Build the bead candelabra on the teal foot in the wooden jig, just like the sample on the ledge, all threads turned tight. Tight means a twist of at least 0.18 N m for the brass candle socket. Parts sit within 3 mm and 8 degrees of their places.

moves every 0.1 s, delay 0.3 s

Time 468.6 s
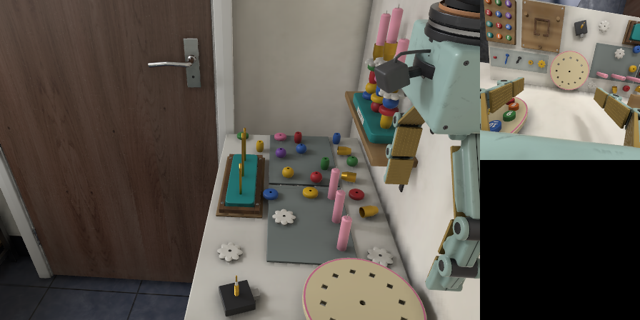C533 R554583339500600500508500600176e470416332

hold
B496500500
B485500500
B470500500
B457500500
B449500500
B446500500
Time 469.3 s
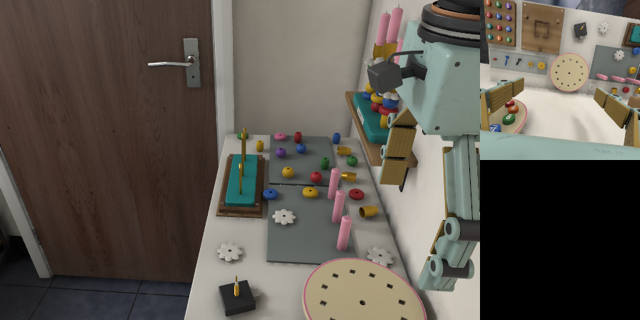C533 R549583340499600500508500600176e464417332

B447500500
B454500500
B466500500
B480500500
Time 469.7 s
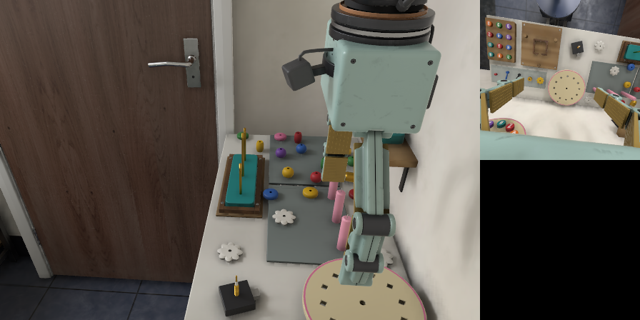C533 R526583341500600500508500600176e441417334

hold
hold
hold
hold
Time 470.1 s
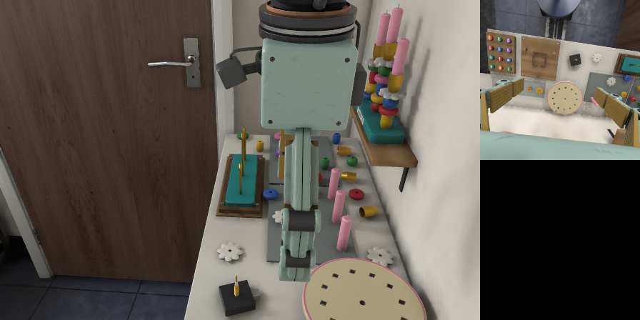C533 R515583342501600500508500600176e431416335

hold
hold
R501499515500500497500
R501499532500500494500
R501498547499500492500
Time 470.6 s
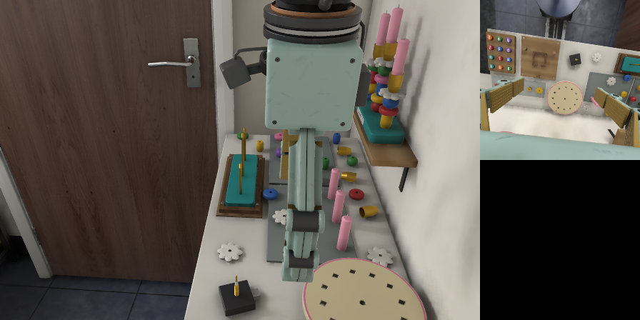C533 R516583342500600500508500600176e432416335

R502499552499500490500
R502499555499500489500
R501498556499500489500
R502498556500499489500
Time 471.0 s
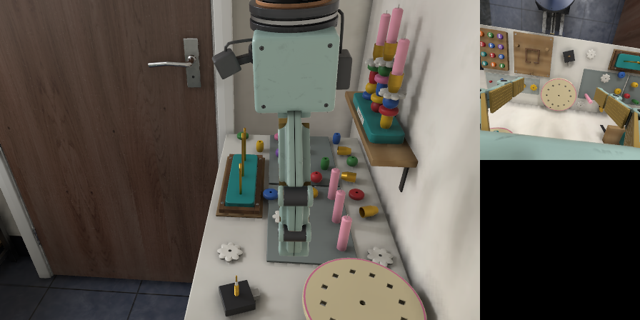C533 R517583357509600499508500600176e427414344

R502498556501499490500
R502498555501499490500
R502498555500499489500
R502498555500499489500
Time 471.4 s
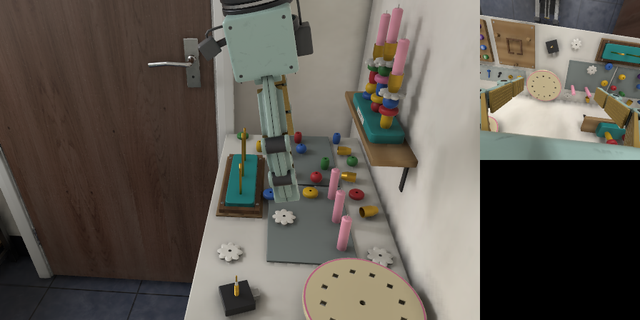C533 R518582383526597497508501600176e421413358

R502498554501500490500
R502499552501500490500
R502499553500499490500
R502499554500499489500
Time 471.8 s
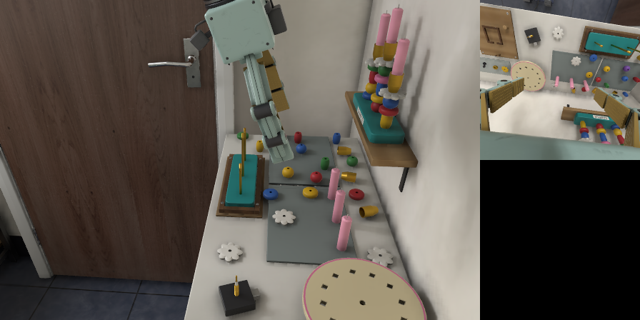C533 R518581407540592496508501600176e417415372

R503498554500499489500
R503498552500499489500
R503498548500499490500
R502498535501500493500
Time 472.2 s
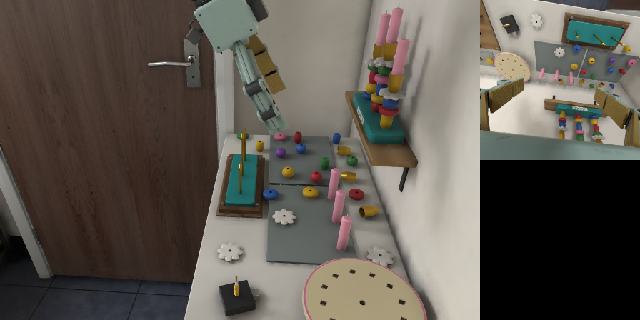C533 R519581427551586495508501600176e414419387

R501499518501500495500
R502499506
R501499501
hold
